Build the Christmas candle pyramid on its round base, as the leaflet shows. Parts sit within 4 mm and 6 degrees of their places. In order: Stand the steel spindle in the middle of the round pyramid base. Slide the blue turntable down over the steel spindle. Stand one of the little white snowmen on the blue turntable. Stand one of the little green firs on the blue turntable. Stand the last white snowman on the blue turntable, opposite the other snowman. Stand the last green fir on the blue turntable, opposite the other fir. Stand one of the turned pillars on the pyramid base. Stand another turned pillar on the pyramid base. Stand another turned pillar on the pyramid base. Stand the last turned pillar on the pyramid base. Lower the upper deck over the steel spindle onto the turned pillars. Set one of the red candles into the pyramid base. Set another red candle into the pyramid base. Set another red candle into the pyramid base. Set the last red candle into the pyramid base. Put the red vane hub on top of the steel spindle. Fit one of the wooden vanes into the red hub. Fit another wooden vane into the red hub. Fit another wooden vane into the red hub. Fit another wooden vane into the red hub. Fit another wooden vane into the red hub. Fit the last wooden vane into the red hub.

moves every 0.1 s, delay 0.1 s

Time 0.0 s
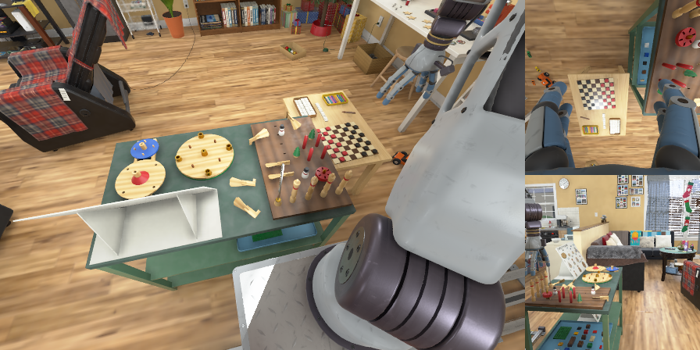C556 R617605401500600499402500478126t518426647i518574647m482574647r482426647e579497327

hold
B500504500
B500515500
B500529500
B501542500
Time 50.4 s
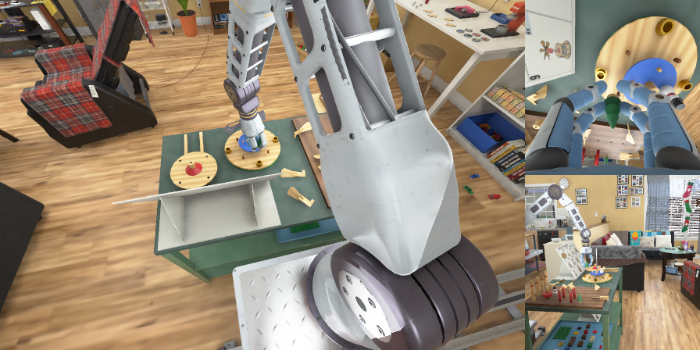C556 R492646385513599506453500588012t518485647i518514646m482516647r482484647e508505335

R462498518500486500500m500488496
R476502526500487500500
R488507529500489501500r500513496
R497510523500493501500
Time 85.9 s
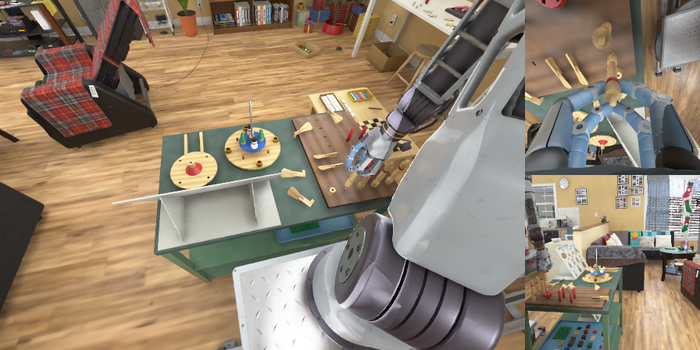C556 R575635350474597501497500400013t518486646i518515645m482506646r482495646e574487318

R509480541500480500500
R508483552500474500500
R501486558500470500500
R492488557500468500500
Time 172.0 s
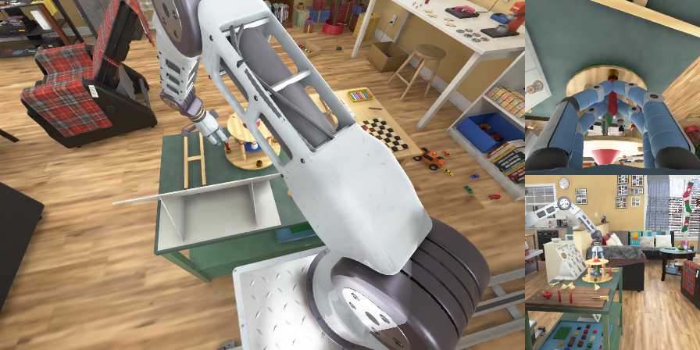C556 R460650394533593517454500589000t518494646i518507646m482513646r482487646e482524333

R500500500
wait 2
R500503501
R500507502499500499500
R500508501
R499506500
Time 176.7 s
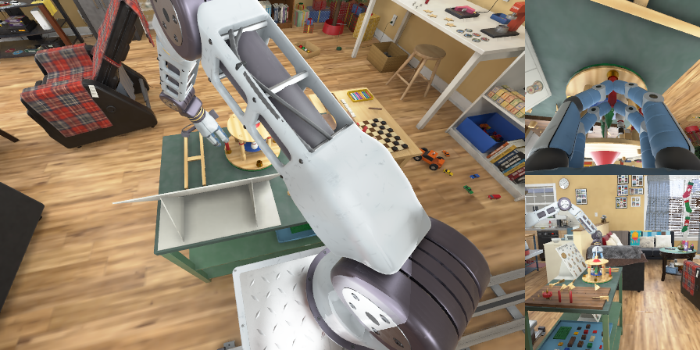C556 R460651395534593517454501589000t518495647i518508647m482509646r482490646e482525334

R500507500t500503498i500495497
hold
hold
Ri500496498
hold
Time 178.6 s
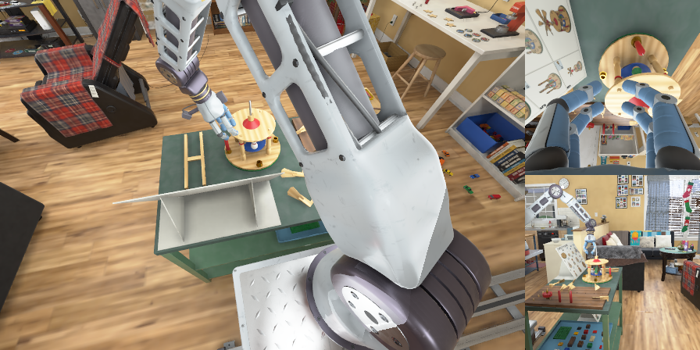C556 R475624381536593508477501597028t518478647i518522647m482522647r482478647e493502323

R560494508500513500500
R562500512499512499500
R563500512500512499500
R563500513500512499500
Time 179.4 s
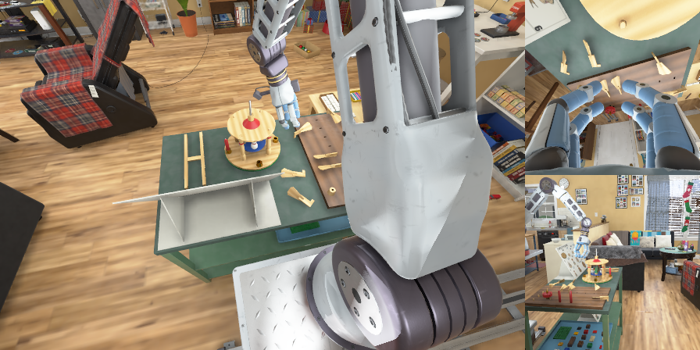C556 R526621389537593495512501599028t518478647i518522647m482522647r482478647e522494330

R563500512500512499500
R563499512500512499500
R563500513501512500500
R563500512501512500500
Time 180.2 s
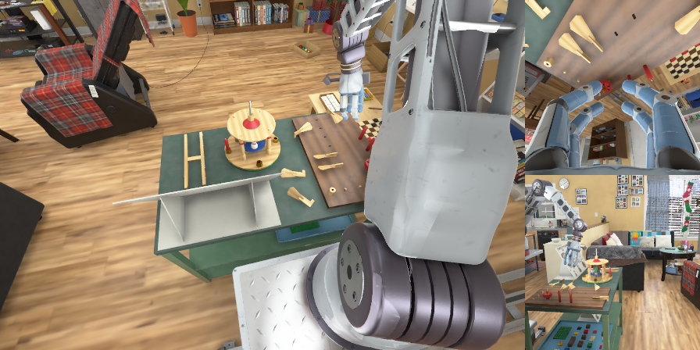C556 R584622401532593481549501587028t518478647i518522647m482522647r482478647e553502340

R547523523501513500500
R537533528500512500500
R529540530500512499500
R521540528500510499500
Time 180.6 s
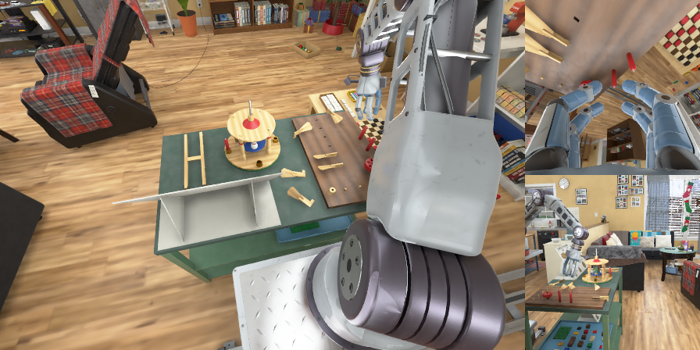C556 R603633412528593475565501576028t518478647i518522647m482522647r482478647e566519350

R515533523501508499500
R508522515501505500500
R504511507501503500500
R502504503
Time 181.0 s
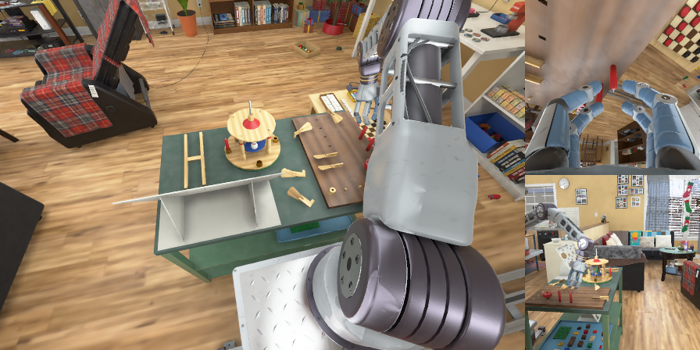C556 R608645419525593472573501568028t518478647i518522647m482522647r482478647e571540358

hold
hold
hold
hold
R499505500
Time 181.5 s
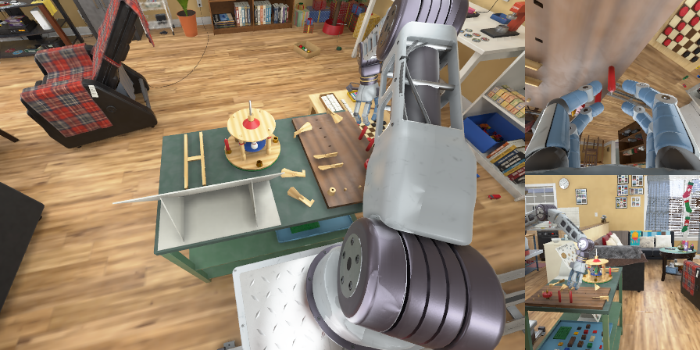C556 R609646420525593472574500568028t518478647i518522647m482522647r482478647e571542358

R499512500
R499520500
R500524500t500502500i500498500m500498500r500502500
R500521500t500505500i500495500m500496500r500505500
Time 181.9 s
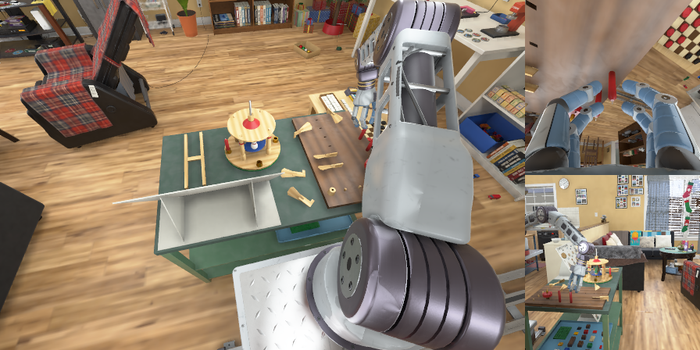C556 R609653420525593472574500568028t518478647i518522647m482522647r482478647e571545359

R500514500t500504499i500494499m500495499r500505499
R500506500t500501500i500499500m500499500r500501500
Rt500501500i500498500m500499500r500501500
Rt500504499i500494498m500494498r500506498
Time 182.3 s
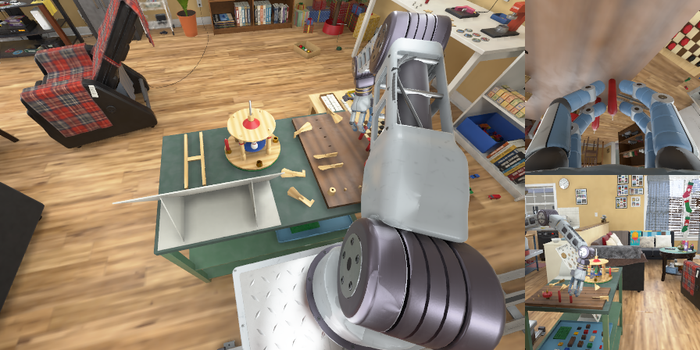C556 R609658420525593472574500568020t518482646i518518646m482518646r482482646e572550360

Rt500501500i500499500m500499500r500501500
Rt500503500i500497500m500497500r500503500
Rt500503501i500497501m500498501r500502501
Rt500504501m500497501r500503501
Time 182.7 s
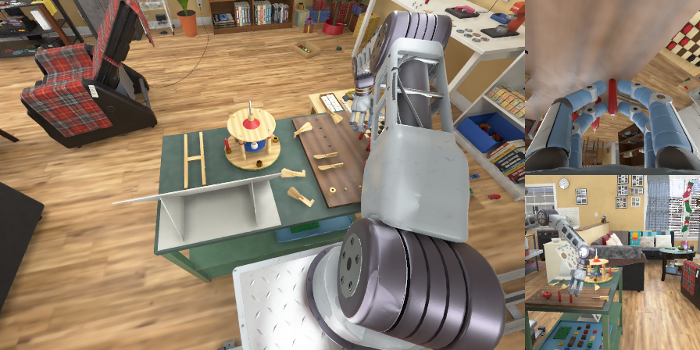C556 R609658420525593473574500568014t518485646i518515646m482515646r482485646e572549360

Rt500504500i500496500m500496500r500504500
R500501500t500505500i500495500m500501500r500499500
Rt500506500i500495500m500501500
Rt500505500i500495500
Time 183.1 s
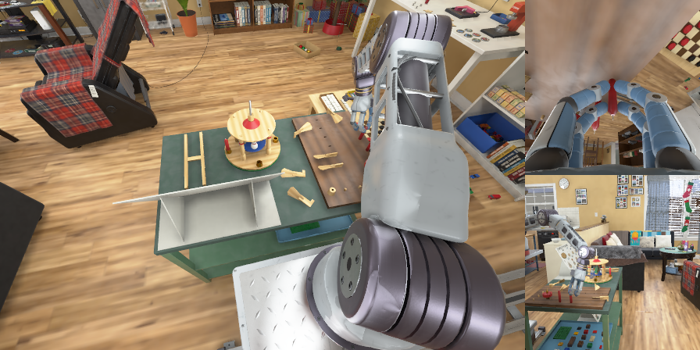C556 R609658420525593473574500568005t518489647i518510647m482514647r482486647e572549360

Ri500497500m500498500r500501500
Rt500504498i500494498m500492498r500507498
Rt500508496i500489495m500486495r500513496
Rt500507497i500490495m500489496
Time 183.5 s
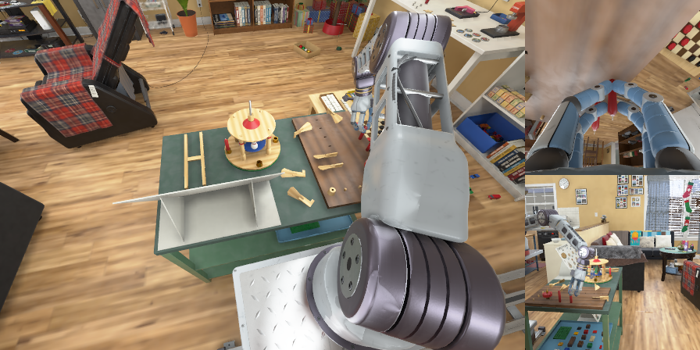C556 R609658420525593473574500568000t518494647i518507647m482513647r482486646e572550360

Rt500503499i500495498m500495498r500506498
Ri500496498
hold
Rt500502498i500496498m500494498
R500498500
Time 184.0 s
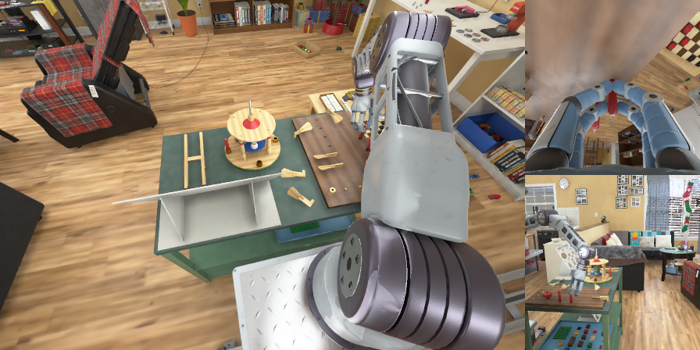C556 R609658420525593473574500568000t518494647i518507646m482513647r482487646e572550360

R500496500
R500492500
R500488500
R498482500500501500500
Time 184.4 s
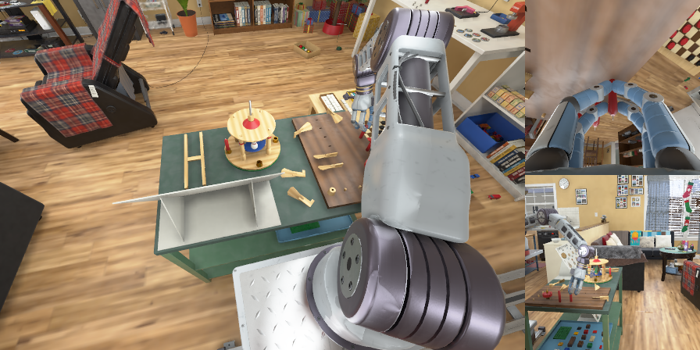C556 R609656420525593473574500568000t518493646i518506646m482513647r482487646e572548360

R494479500500503500500
R484481500499510500500
R472484500499519500500
R458491500500528500500
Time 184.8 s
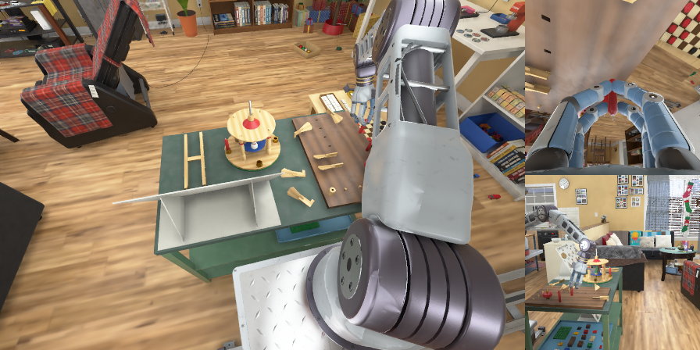C556 R605648420523593471578500562000t518493646i518506646m482513647r482487646e570543359

R446495500500535500500
R440499499500540501500
R438499498500542501500
R438499498500542501500
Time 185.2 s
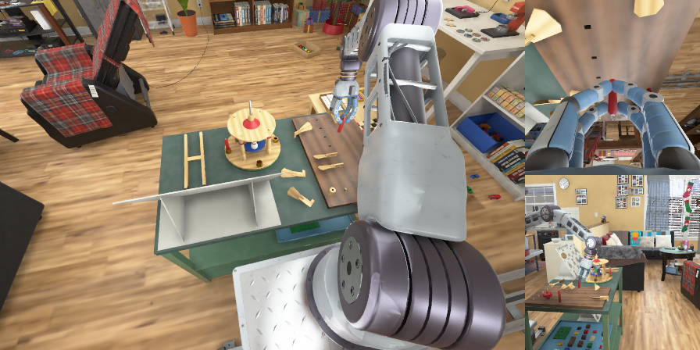C556 R579645420504593463600500509000t518493646i518506646m482513647r482487646e563543361

R437500498500542501500
R437500498500542501500i500497498
R438500498500542501500
R440500497500540501500
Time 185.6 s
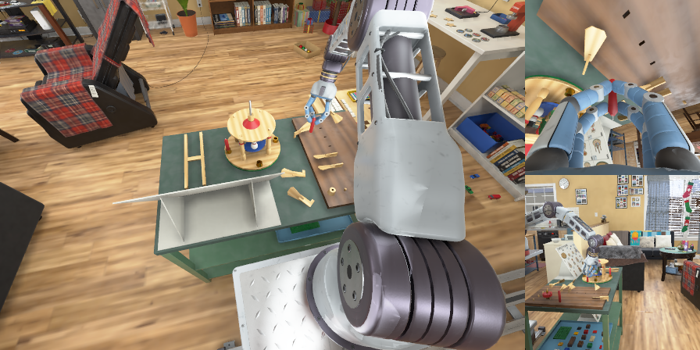C556 R551645419481593468586500448000t518493646i518506646m482513647r482487646e556537360

R443501496500537501500
R451505495500528500500
R462508493500519500500
R474509493500510501500
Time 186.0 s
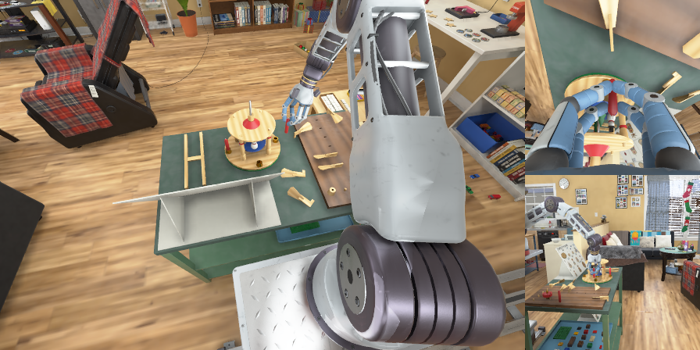C556 R528647417469593480552499415000t518494646i518507646m482513647r482487646e547528357

R483508494501504501500
R490506496
R495503497500500500500
hold
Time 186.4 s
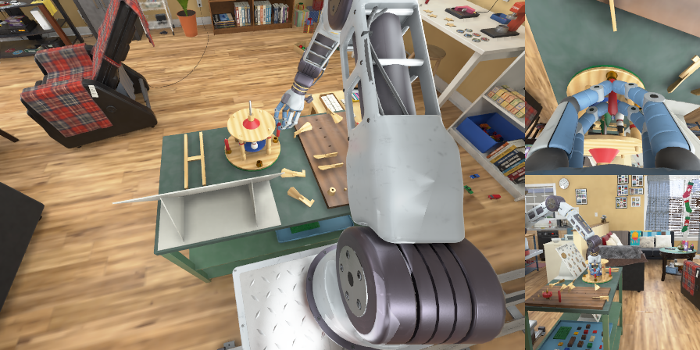C556 R521650415467593483546500411000t518494646i518507646m482513647r482487646e543527357

hold
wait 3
R498502500
R497504500499500500500
R497507500
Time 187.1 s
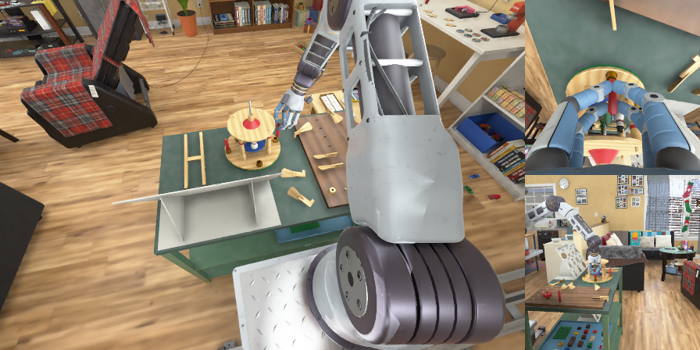C556 R520650415467593483546500411000t518494646i518507646m482513647r482487646e542527357

R498508500
R498506500
R499504500
hold
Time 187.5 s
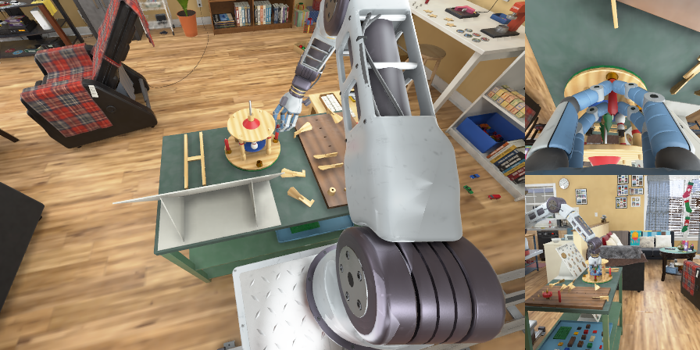C556 R519653415467593482546499411000t518494646i518507646m482510646r482490645e542530358

Rt500505498i500492497m500495498r500505498
Rt500500501i500500501m500500502r500499502
Rt500502501i500498501m500499502r500500502
Rm500498502r500501502
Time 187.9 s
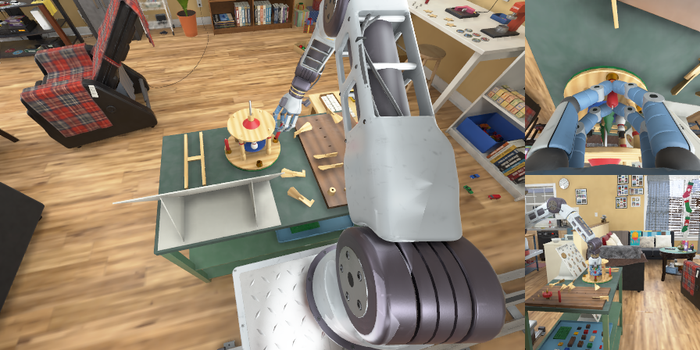C556 R519654415467593482546499411000t518494646i518506646m482507645r482493644e542530358

Rm500497500r500504501
Rt500503499i500496498m500497499r500502499
Rt500507497i500489496m500491496r500508496
Rt500511495i500484493m500486493r500513493
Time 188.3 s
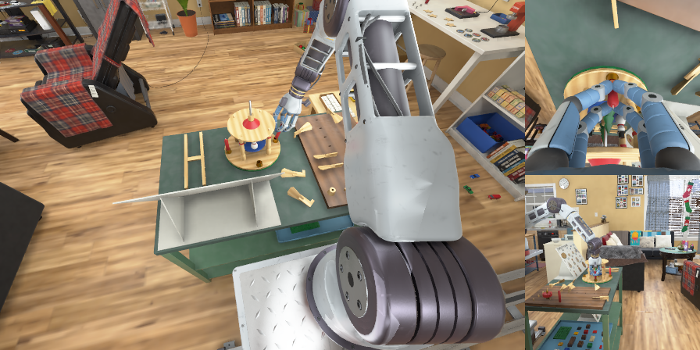C556 R519654415467593482546499411000t518494647i518507647m482506647r482493647e542530358

R499500499t500512494i500482492m500484492r500515493
R498500499
R497499498
R496499498
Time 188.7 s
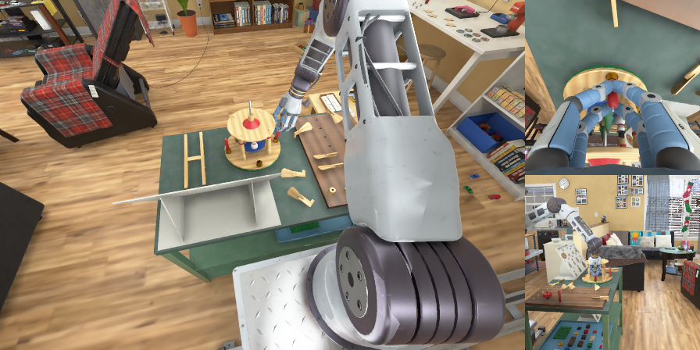C556 R519654414467593482546499411000t518495647i518506647m482505646r482494646e542530358

R496499498
R496499499
R497498499
R497499499
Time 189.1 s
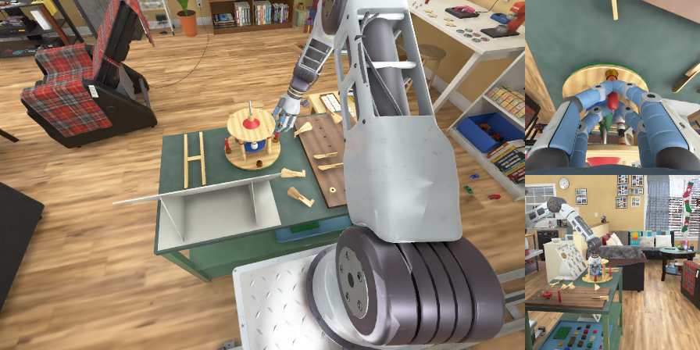C556 R517653414467593482546499411000t518495647i518506647m482505646r482494646e541529357

hold
hold
hold
hold
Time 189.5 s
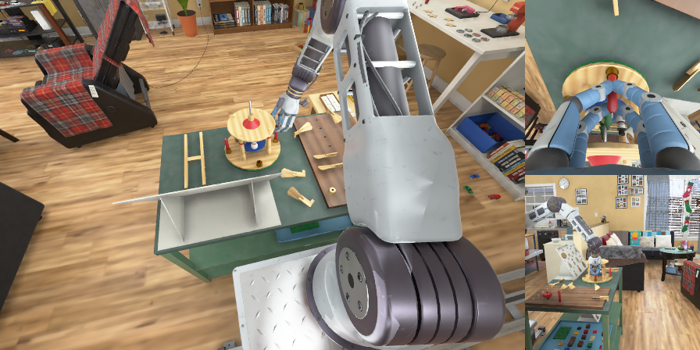C556 R517653413467593482546499411000t518495647i518506647m482505646r482494646e540528357

Rt500505498i500493497m500494498r500505498
Rt500504498i500495497m500496498r500503498
Rm500496498
Rt500504498
Rt500503498m500496498
R499500499
R498500498i500495498
R498500499r500504499
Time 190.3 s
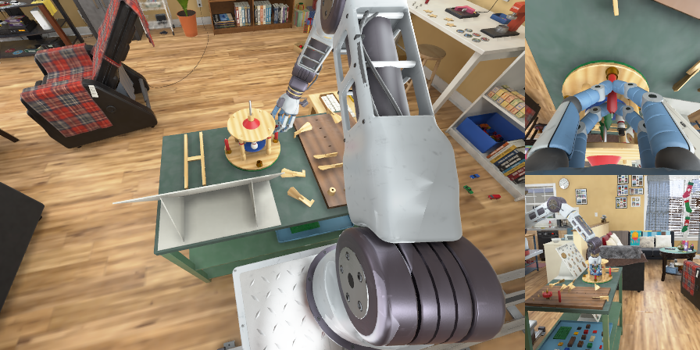C556 R516653413467593482546499411000t518494647i518506647m482505646r482493646e540528357

hold
Rt500503498
Rr500504498
Rm500497498
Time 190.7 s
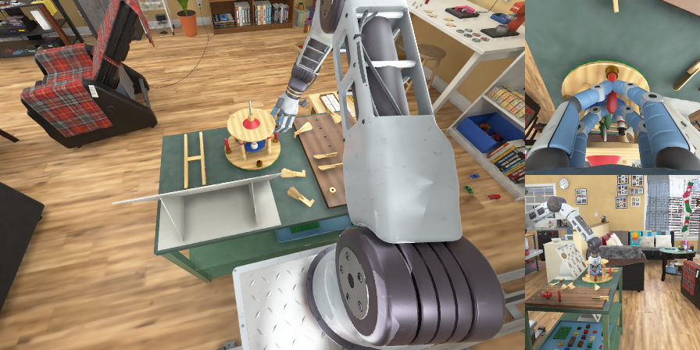C556 R516653413467593482546499411000t518494646i518506647m482505646r482492646e540528357

hold
hold
R500500500499500501500r500503499
R500500500498500503500i500496498
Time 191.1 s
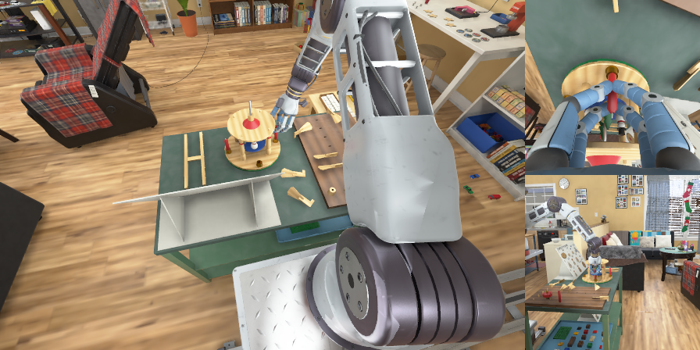C556 R516653413467593482546499411000t518494646i518506647m482506646r482493646e540528357

R500501500497500505500
R501502500497500507500
R501503500496500508500
R501502500496500508500
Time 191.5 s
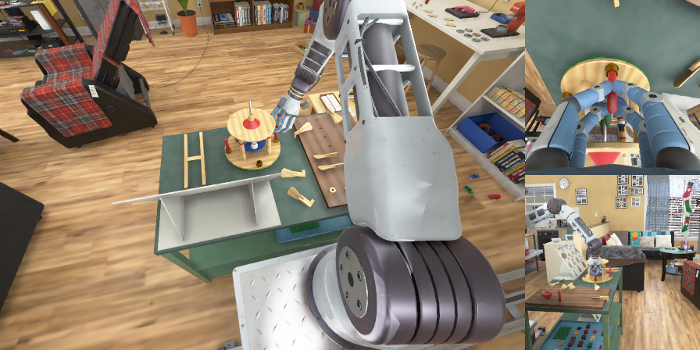C556 R516653413459588478546499411000t518494646i518506646m482506646r482493646e542531359

R500501501497500507500t500502498
R500501500497500505500
R500501500498500504500
R500501500t500503499
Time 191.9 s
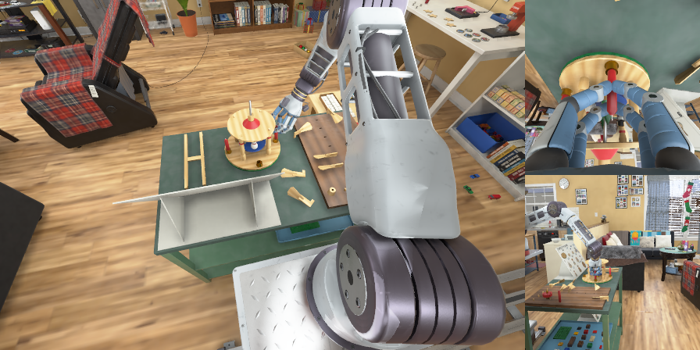C556 R516654413451583473547499411000t518493645i518506646m482506646r482493646e545536360

R501501500499500502500
R500501500499500502500
R500501500499500502500
hold
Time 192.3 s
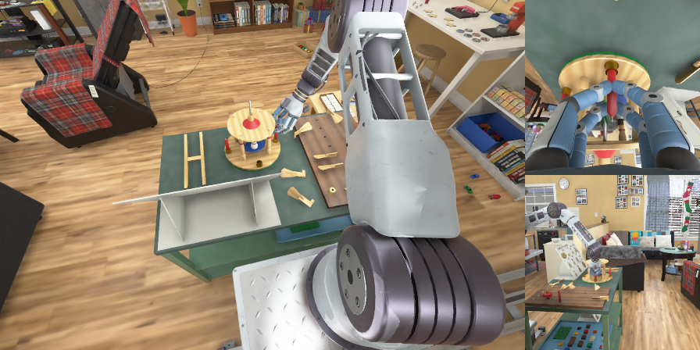C556 R516654413449581472547499411000t518493646i518506646m482506646r482493646e546538361

R500500500499500502500
R500500500
R500501500499500501500
hold
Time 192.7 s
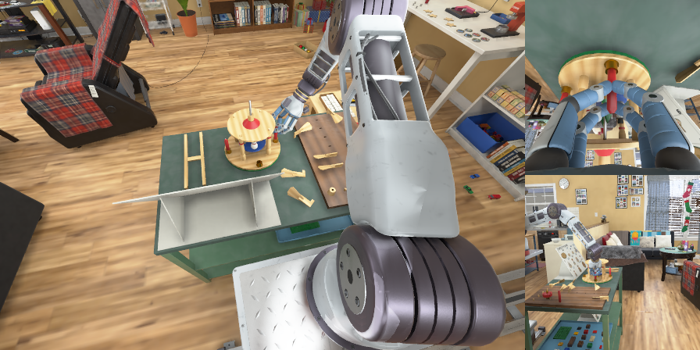C556 R516654413447580471547499412000t518493646i518506646m482506646r482493646e547539361

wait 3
Ri500497499
hold
Rt500502499
hold
hold
Rt500501499i500499499m500498499r500502499
Rt500494500i500506500m500504500r500496500
Rt500487501i500513501m500512501r500489501
Rt500487501i500514501m500513501r500488501
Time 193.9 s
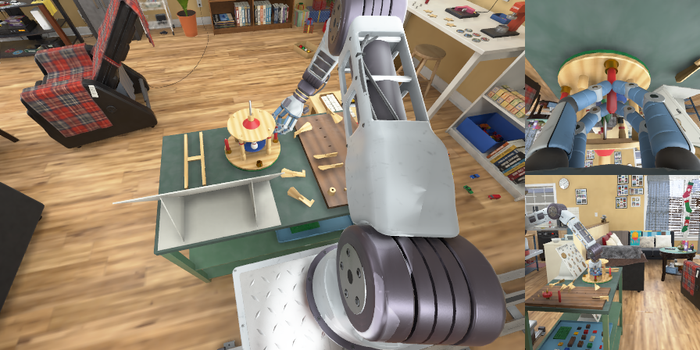C556 R515654413447579471547499412003t518490646i518509646m482508646r482491646e547540362

hold
Rt500498500i500504500m500505500r500496500
R501499501501500499500
R503496502503500495500t500501500
